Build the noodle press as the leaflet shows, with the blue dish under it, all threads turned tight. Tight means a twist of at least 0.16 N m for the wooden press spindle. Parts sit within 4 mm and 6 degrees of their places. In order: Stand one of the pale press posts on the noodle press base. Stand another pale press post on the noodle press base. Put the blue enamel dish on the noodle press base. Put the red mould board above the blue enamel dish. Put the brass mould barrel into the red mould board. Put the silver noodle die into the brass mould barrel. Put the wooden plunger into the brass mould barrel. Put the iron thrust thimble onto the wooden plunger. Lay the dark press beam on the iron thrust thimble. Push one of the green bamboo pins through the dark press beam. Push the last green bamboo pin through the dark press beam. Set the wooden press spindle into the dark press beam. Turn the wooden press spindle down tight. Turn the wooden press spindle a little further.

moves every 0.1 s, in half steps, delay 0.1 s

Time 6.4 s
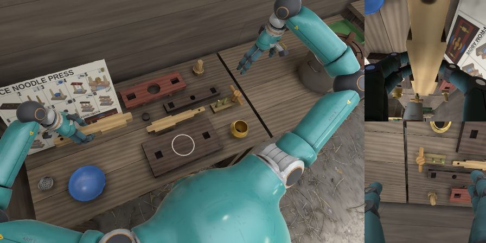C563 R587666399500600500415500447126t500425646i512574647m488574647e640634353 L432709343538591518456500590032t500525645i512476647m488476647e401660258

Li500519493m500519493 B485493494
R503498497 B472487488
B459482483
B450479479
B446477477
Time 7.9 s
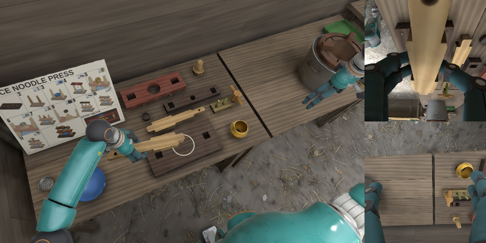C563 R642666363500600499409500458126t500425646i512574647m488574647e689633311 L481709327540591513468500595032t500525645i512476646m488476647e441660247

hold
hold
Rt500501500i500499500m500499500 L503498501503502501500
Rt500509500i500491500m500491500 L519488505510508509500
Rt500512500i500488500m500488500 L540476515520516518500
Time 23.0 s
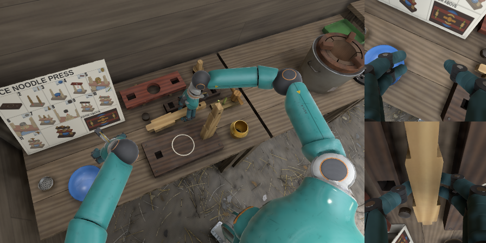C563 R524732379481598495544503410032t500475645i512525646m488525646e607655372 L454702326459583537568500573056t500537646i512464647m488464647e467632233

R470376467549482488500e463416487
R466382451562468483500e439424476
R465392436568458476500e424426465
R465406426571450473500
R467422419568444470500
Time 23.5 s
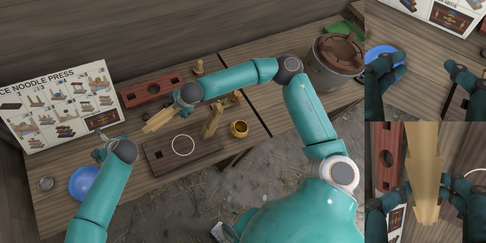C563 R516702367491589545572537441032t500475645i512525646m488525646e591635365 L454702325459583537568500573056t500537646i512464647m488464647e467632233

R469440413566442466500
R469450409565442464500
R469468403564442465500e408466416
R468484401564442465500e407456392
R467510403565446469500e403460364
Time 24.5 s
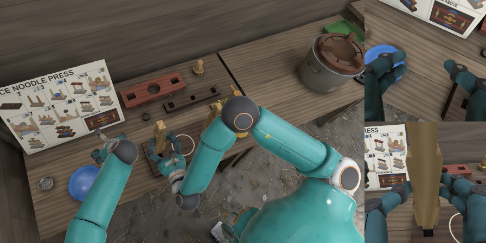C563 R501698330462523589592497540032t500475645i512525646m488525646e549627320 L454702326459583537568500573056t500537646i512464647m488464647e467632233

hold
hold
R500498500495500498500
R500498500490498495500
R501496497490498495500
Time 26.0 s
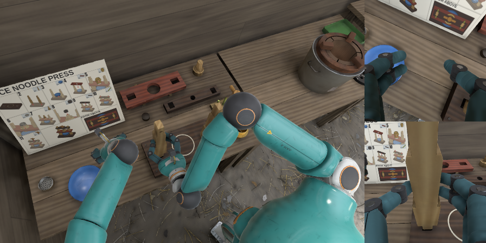C563 R501699330461532587591497542032t500475645i512525646m488525646e551626323 L454702325459583537568500573056t500537646i512464647m488464647e467632233

R499508498
R499508498
R500510500
R500510500
R500510500
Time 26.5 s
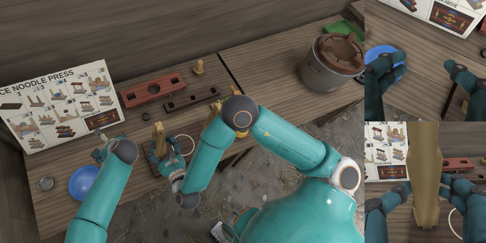C563 R501702330461531587591497542032t500475645i512525646m488525646e550628323 L454702325459583537568500573056t500537646i512464647m488464647e467632233

R500510500
R500510500
R500510500
R500510500
R500510500
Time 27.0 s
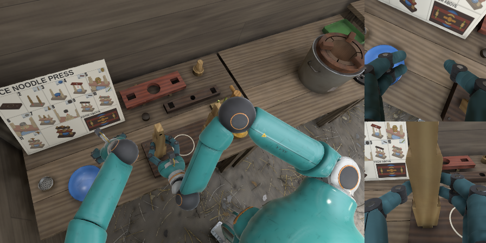C563 R501705330461531587591497542032t500475645i512525646m488525646e549630323 L454702325459583537568500573056t500537646i512464647m488464647e467632233

R500510500
R502510499
R502508499
R500504500
hold
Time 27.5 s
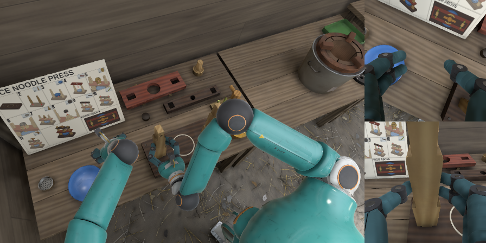C563 R501707330461532587591497542032t500475645i512525646m488525646e548632323 L454702325459583537568500573056t500537646i512464647m488464647e467632233

hold
Lt500501500i500499500m500499500
Lt500510501i500489501m500489501
Lt500532499i500469499m500469499
Lt500552488i500452492m500451492
Lt500552481i500452486m500452486
Li500462482m500462482
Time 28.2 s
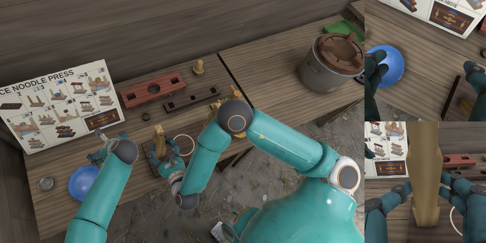C563 R501707330461532587591497542032t500475645i512525646m488525646e548632323 L454702325459583537568500573126t500592634i512413639m488412639e467632233

Lt500516489
Lt500506494
Lt500503496
Lt500501498
R500500500t500517494i500487496m500485495 L499502498t500496503i500504503m500504503
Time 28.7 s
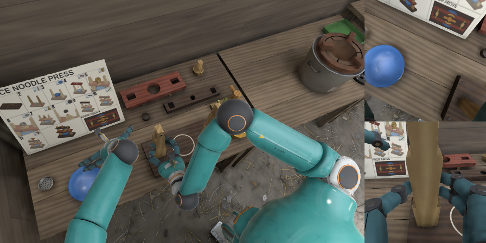C563 R501707330461532587591497542032t500475645i512525646m488525646e548632323 L454702325459583537568500573126t500602626i512398629m488398629e467632233

R500502500t500506499i500495499m500495499 L489508489497496493500t500495504i500505503m500505503
Rt500499500i500501500m500501500 L474516478492490484500t500495504i500505503
R499502498t500498500i500502500m500502500 L453532460485482473500t500495504i500505502m500504502
Rt500497500i500503500m500503500 L435548443479476463500t500496504i500505502m500505502
Rt500497500i500504500m500504500 L429558433475470458500t500501500i500501500m500500499
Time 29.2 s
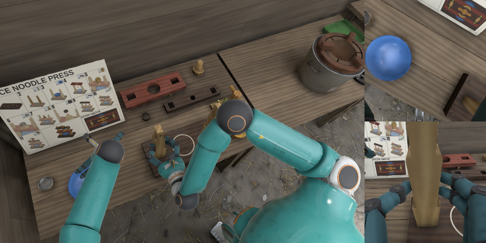C563 R501708330461531587591497542038t500472645i512528647m488527647e548633322 L443711315475595521556496583126t500595632i512408634m488406634e465637231

R501500497t500491500i500509500m500509500 L431564432473468459500t500495504i500504503m500504503
R509492484 L440574439476472464500t500498502i500500501m500501501
R517484466498500501500e495478470 L450578448478476472500m500502501
R530474445494502502500t500497500e497456452 L468566467485482482500
R544466440489504504500e504442449 L486544486493490492500
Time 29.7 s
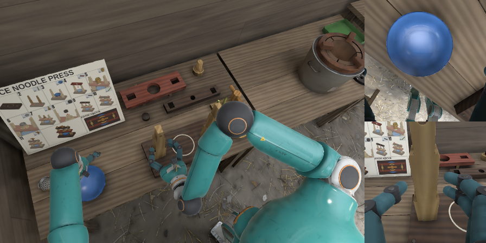C563 R505704323461532586591498541054t500464645i512536647m488535646e548627317 L431727302498600501536500593126t500593634i512408635m488408635e465651237

R562462466474512506500e526434496 L496526495
R571452505459520511500e556434568
R568456553446530515500e590448628
R559464587437538516500 L500502500
R542476610434548517500 L500500500
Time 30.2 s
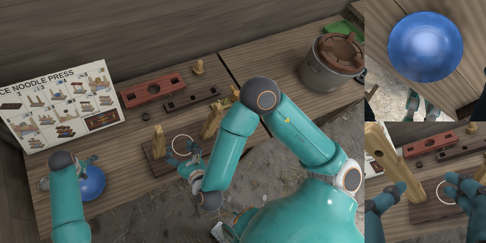C563 R522694328474561575596520517055t500463645i512536647m488536646e566613336 L430731301499600500535500594126t500593634i512408635m488408635e465654238

R525490625432556518500
R508510632436562516500
R498524634439564515500
R495538631446562510500e560548550
R497546625449560507500e538552537
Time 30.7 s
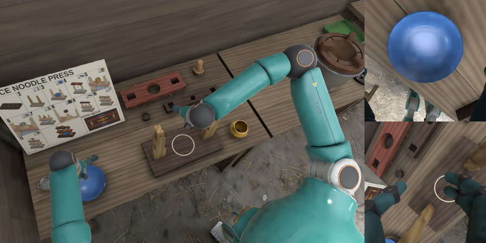C563 R524699361495593537583524450055t500463645i512536647m488536646e595622362 L430731301499600500535500594126t500593634i512408635m488408635e465654238

R504554621455556505500
R514562619461552504500
R526562612467544504500
R538560603471536503500
R538548577482522503500
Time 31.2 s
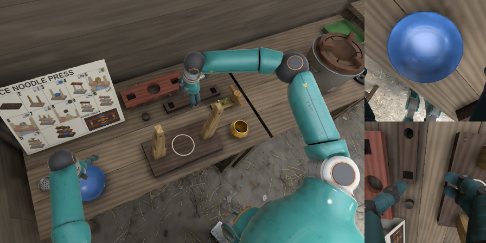C563 R529715390501600501551500414055t500463645i512536647m488536646e599639369 L430731301499600500535500594126t500593634i512408635m488408635e465653238

R532532550493508505500
R518514525
hold
hold
hold
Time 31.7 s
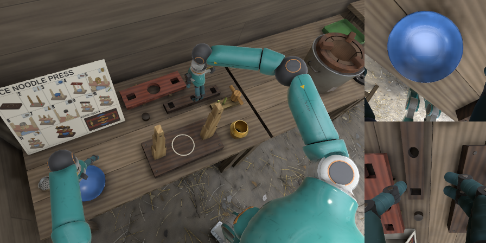C563 R534719396499600498548498412055t500463645i512536647m488536646e602642370 L430731301499600500535500594126t500593634i512408635m488408635e466653238

L500506500499500498500t500495504i500500499m500502502
L498512501t500492506i500502501m500505504
L498520501t500492506i500503502
L500526500t500491505i500506504m500506504
L500532500t500492504i500506504m500505503
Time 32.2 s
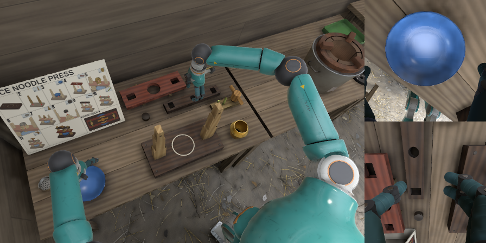C563 R533719396499600498548499412055t500463645i512536647m488536646e602642370 L430735301500600499535501594126t500584641i512411637m488413639e466656239

L501532502t500494503i500506504m500505503
L500532500i500505504m500504503
L500530500i500504503m500504503
L500522500t500499501i500505503m500504503
L500514500t500499501i500506504m500505503
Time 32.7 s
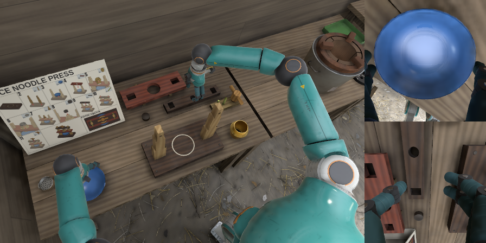C563 R533719396499600498548499412055t500463645i512536647m488536646e602642370 L430742302500600499535500594126t500579643i512418642m488420643e467661241

Lt500498501i500506503m500506503
L500502500t500502499i500506503m500501501
Lt500499500i500503501m500503501
Lt500491504i500506503m500507503
Lt500483506i500510504m500512504
Lt500482506i500513504m500513504
Lt500481506i500515505m500515505
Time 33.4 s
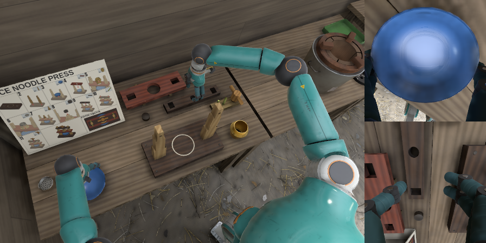C563 R534719396499600498548499412055t500463645i512536647m488536646e602642370 L430743302500600500535500594126t500576644i512424645m488424645e467662241

hold
L500498500
L500484500
L506466500
L532446500
L565434501
L592432501e489428461
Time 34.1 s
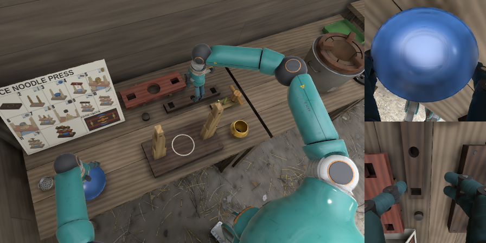C563 R533719396499600498548499412055t500463645i512536647m488536646e602642370 L437733302500600500535500594126t500576644i512424645m488424645e465653236

L610438501
L620446499500502500500
L622450500
L625454503
L626458505
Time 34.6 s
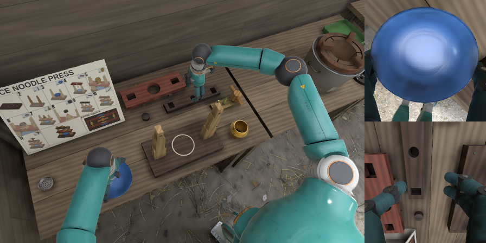C563 R533719396499600498548499412055t500463645i512536647m488536646e602642370 L465720302499600500536500593126t500576644i512424645m488424645e465638231

L630462508e517466528
L628466511e526464539
L628470515
L627478518
L624478534
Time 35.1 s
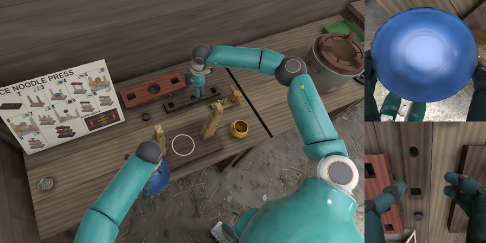C563 R534719396499600498548498412055t500463645i512536647m488536646e602643370 L499711304499600500536500593126t500576644i512424645m488424645e471630242

L622490543
L609504561
L591516581e571518595
Re499494498 L557534598e572536588
L525548608500498500500e565552576
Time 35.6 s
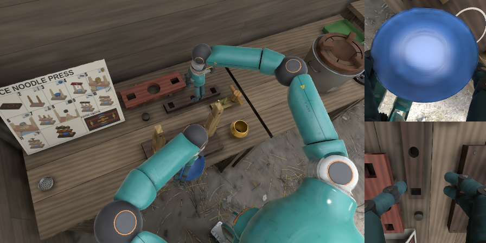C563 R534719396499600498548499412055t500463645i512536647m488536646e602642370 L529713324499600500536501593126t500576644i512424645m488424645e488633266

L494562607e559568563
L475568595501498497500e548574548
L470558567e536556531
L478544536e519542516
L486524514e507520506
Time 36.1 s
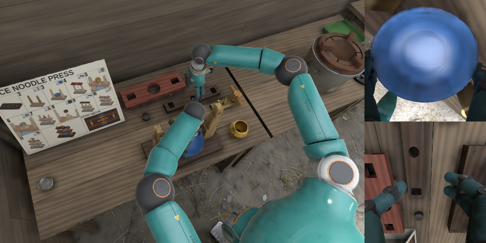C563 R533719396499600498548499412055t500463645i512536647m488536646e601642370 L525728345500600499534501594126t500576644i512424645m488424645e501649278

Le501502502
hold
hold
hold
L500500500
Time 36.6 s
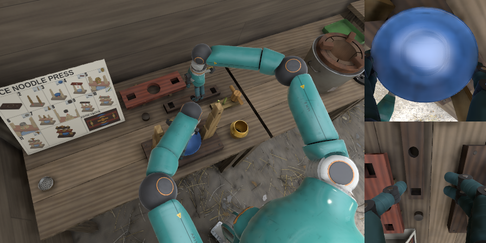C563 R533719396499600498548499412055t500463645i512536647m488536646e601642370 L525729345500600500534500594126t500576644i512424645m488424645e501649278

L500506500501500502500i500513505
L503514501
L503520501
L501524502
L500520500
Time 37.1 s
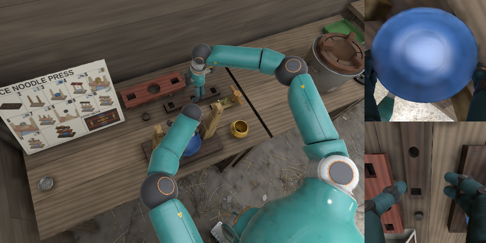C563 R533719396499600498548499412055t500463645i512536647m488536646e601642370 L525733345499600500534500594126t500576645i512424645m488424645e502652278

hold
hold
hold
L500502500t500491504i500507503m500507503
Lt500501500i500500501m500500501
L500502500i500499499m500499499
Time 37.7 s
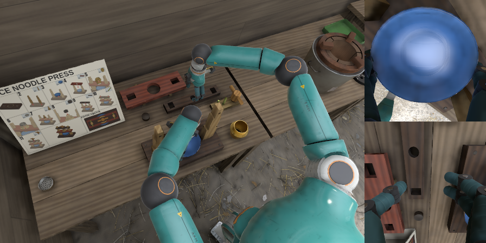C563 R533719396499600498548499412055t500463645i512536647m488536646e601642370 L525734345499600500534500594126t500579644i512421645m488422645e502653278

Lt500502499i500498498m500498498
Lt500502499i500497498m500497498
L500498500t500509494i500493495m500492495
L500478500t500511492i500491494m500489493
L499454498t500508494i500493495m500493495
L505424490501500502500m500497498
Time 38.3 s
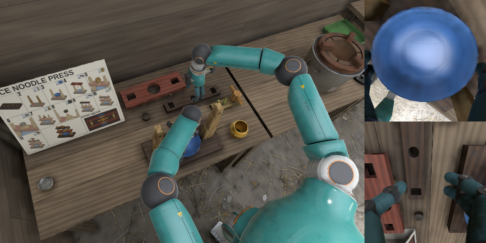C563 R533719396499600498548499412055t500463645i512536647m488536646e601642370 L525731345499600500534500594126t500588638i512414639m488413639e501650278

L511402474501498502500i500499499
L517398444500494504500t500499501
L519412416498492507500t500499501
L511432395499486509500
L498452383499478509500
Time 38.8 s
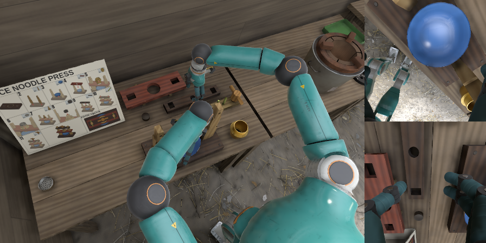C563 R534719396499600498548499412055t500463645i512536647m488536646e601642370 L528708331495600501530501595126t500589637i512412638m488412638e493629267

L477476378498472507500
L453498383500470504500
L427522399500468504500e441486418
L408538422501468502500e444502421
L394550453501472497500
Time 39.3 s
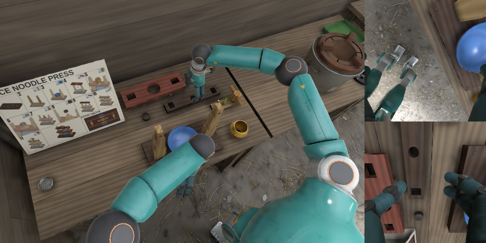C563 R533719396499600498548499412055t500463645i512536647m488536646e601642370 L517706302489599500504500600126t500589637i512412638m488412638e477621246

L387556479500476496500
L384560504500478496500
L385556525502482495500
L392550544501488491500
L404544556501494491500e496550523
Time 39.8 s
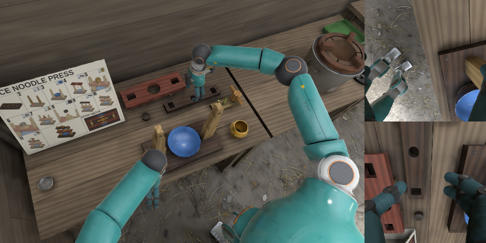C563 R533719396499600498548499412055t500463645i512536647m488536646e601642370 L486720301494600499483500599126t500589637i512412638m488412638e468635237

L431530554502498493500e504540533
L458516542502502495500e506526526
L481506522
hold
hold
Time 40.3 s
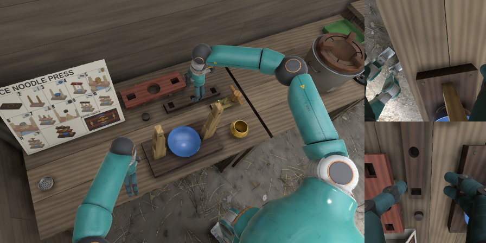C563 R534719396499600498548499412055t500463645i512536647m488536646e601642370 L473726311500600500483500598126t500589637i512412638m488412638e469641242

hold
B501501500
B507504500
B519510499
L496502501 B532517499
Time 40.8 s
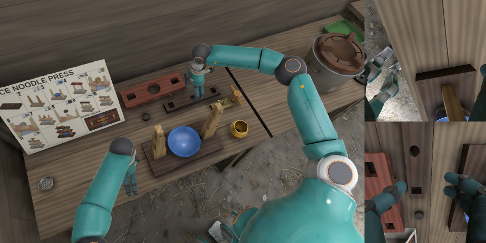C563 R531718397499600498548499412055t500463645i512536647m488536646e598642371 L470725312499600500483500599126t500589637i512412638m488412638e465641243

B543523499
B549526500
B552528500
B550527499
B545524499
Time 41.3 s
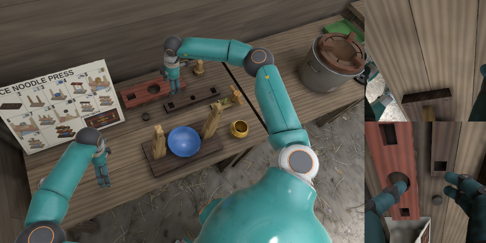C563 R502719405499600498548499412055t500463645i512536647m488536646e570642379 L442726320500600500483500599126t500589637i512412638m488412638e437641251

B535519499
B523512500
B510505500
hold
hold
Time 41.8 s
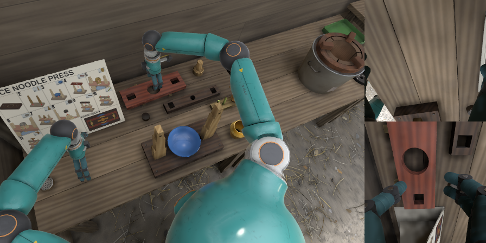C563 R490719409499600498547498412055t500463645i512536647m488536646e558642382 L430726324500600500483500599126t500589637i512412638m488412638e425641254

hold
hold
hold
hold
hold
R496524519502500499500t500492500i500508500m500508500
